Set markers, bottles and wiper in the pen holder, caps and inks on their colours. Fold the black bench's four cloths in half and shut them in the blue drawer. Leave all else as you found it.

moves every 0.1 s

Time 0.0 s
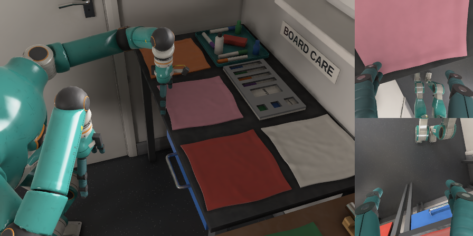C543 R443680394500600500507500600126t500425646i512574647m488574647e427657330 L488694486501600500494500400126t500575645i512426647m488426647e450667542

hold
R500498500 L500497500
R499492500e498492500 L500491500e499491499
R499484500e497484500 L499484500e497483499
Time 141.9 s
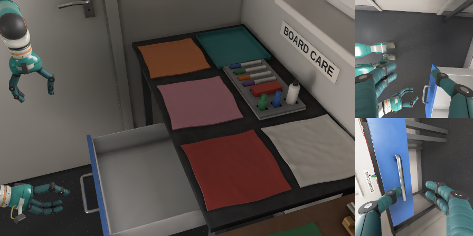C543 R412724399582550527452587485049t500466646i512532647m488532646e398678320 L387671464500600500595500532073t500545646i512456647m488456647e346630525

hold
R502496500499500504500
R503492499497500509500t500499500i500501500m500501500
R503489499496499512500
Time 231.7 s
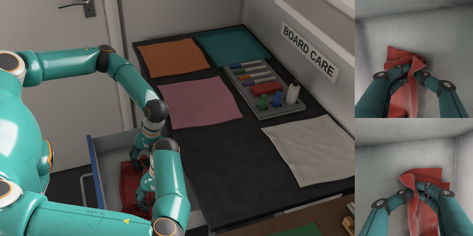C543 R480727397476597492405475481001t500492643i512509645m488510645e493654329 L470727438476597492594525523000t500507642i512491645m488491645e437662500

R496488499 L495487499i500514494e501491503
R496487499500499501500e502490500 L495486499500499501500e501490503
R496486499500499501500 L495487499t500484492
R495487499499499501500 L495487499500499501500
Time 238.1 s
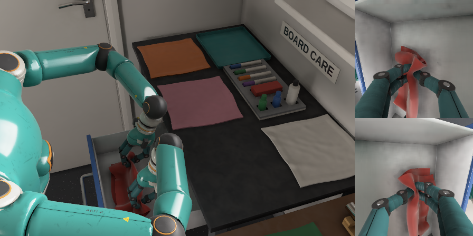C543 R474721396462592488413460472001t500492643i512509645m488510645e493654330 L461721435462592488587540528000t500507642i512491645m488491645e436661501

R506506502501500498500 L506507502501500497500
R505506502501500498500 L506507502
R505506502500500498500 L505506501501500498500
R505506501500500498500 L505506502
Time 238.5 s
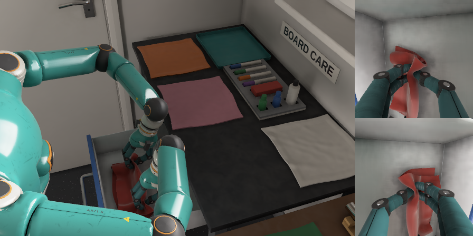C543 R476724397465593488412463472001t500492643i512509645m488510645e493655331 L463724436465593489589537528000t500507643i512491645m488491645e436662500

R505506501501500498500 L505506502500500498500
R504506501501500498500 L504505501500500498500
R503504501 L503504501
R502503501500500499500m500485493 L503503500500500499500
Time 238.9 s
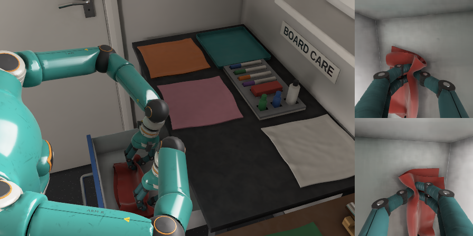C543 R478726397467594489411465471001t500492643i512509645m488510645e493655331 L465726437467594489589535529000t500507643i512491645m488491645e436663500

hold
L500500500
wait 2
R501501500500500499500t500516492 L501501500501500499500t500485493i500514494m500514494
R502501501t500515493i500487494m500486494 L502501501t500487494i500512495m500513495
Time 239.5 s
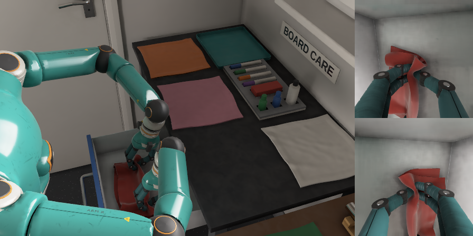C543 R478727397468594489410466471001t500492643i512509645m488510645e493656331 L466727437468594490590534529000t500507643i512491645m488491645e436663500

R503501501501500499500t500510495i500491496m500490496 L503501501500500499500t500492496i500509496m500509496
R503501501501500498500t500499500i500500499m500499499 L503501501500500498500t500502500i500500499m500500499
R503501501t500493502i500505501m500504501 L503501501t500509502i500495501m500495501
R503501501500500499500t500490502i500507501m500507501 L503501501501500499500t500510503i500494501m500494501
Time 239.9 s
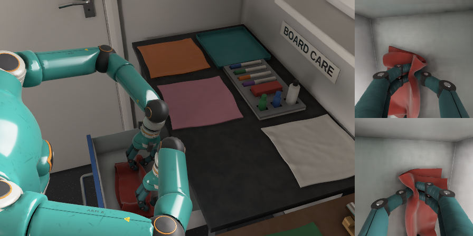C543 R479727398470595490410468471005t500489643i512511645m488512646e493656331 L467727438470595490590532529004t500510643i512489646m488489646e436663500

R503501501501500498500t500489502i500509501m500508501 L503501501501500498500t500512502i500491501m500491501
R503501501i500506501 L503501501t500507501i500495500m500494500
R503500501501500498500i500505500m500505500 L503500501500500498500t500505500i500495500m500494500
R503500501t500496500i500504500m500504500 L503500501501500498500t500503500i500496500m500496500
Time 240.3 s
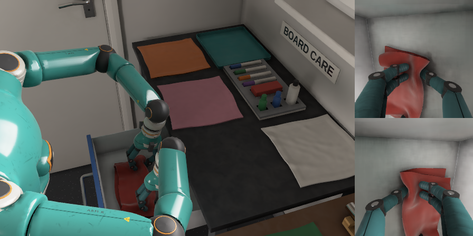C543 R481728398472596491409471471023t500479645i512519647m488519647e493655331 L468727438472596491591529529022t500521646i512482646m488481646e436662500

R504500501500500498500i500504500m500504500 L503500501501500498500t500504500i500495500m500496500
R504500501500500498500t500496500i500504500m500504500 L504500500500500498500i500496500m500496500
R503500501501500498500t500496500i500504500m500504500 L504500501500500498500t500504500i500495500m500495500
R503500501501500498500t500496500i500504500m500504500 L504499501501500498500t500504500
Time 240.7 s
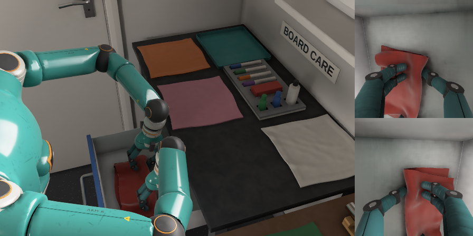C543 R483728399475597492408474470031t500475645i512523646m488524647e493655331 L470727438475596492592526529031t500525646i512477647m488476646e436662500

R504499501501500498500t500496500i500505500m500504500 L503499501501500498500t500505500i500495500m500495500
R504499502500500498500t500496500i500504500m500504500 L503500501501500498500
R503500502500500498500t500496500i500505500m500505500 L504501501t500504500i500495500m500495500
R503500501501500498500t500496500 L504500501500500498500t500503500
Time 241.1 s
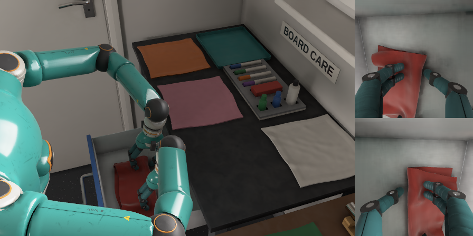C543 R484727400478597493407477470041t500470645i512528647m488528647e493655331 L472727439478597493593523530041t500529646i512472647m488472647e437661500

R504500500501500498500t500496500i500505500m500505500 L503500501500500498500t500505500i500495500m500495500
R503500501m500503500 L503500501501500498500
R502500501500500499500t500498500 L502500501
Ri500501500 Lm500499500
